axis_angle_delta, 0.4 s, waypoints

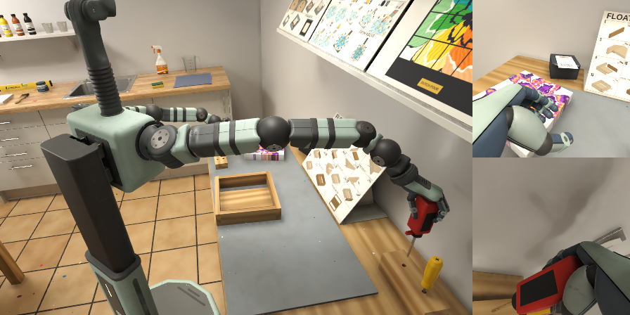R 340 -854 258, 2 -16 -99, 8 -98 16, 25, tips -17 18 97, 18 51 103, 6 61 105, -11 60 102. L 635 -110 121, -19 -77 -61, -98 17 10, 34, tips 13 -16 104, 17 -63 106, 3 -62 105, -11 -64 102. Base. Camera -398 -810 816, 68 52 -53, 57 -82 -7

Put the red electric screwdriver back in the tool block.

right position: -1.5 0.3 -0.4; rotation: 0.42 0.91 -0.06 0.3; gripper: 1.0; thumb: 2.5 4.6 -1.8; index: -0.1 -2.2 -1.1; middle: -0.2 -1.5 -0.5; ring: 0.3 -0.9 -0.2
left position: -0.2 0.0 0.1; gripper: 3.4; thumb: 0.0 0.0 0.0; index: 0.0 0.0 0.0; middle: 0.0 0.0 0.0
base: 0.0 0.0 0.0
